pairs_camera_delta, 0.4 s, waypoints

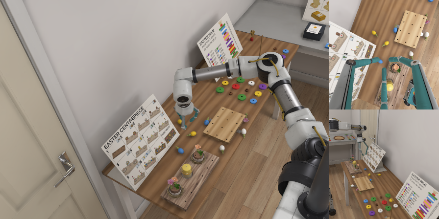R 107 62 1557, 11 46 88, 74 56 -39, 33, tips 0 -23 200, 20 11 199, -19 11 199. Base. Camera 1388, -10 -70 -70

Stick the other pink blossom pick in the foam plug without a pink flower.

position x=+65 y=-48 z=+39 rotation rx=-0.5 ry=+7.1 rz=+29.7 grip=+1 thumb thumb_x=+0 thumb_y=+0 thumb_z=+0 index index_x=+0 index_y=+0 index_z=+0 middle middle_x=+0 middle_y=+0 middle_z=+0 | base forward=+0 left=+0 turn_left=+0.0
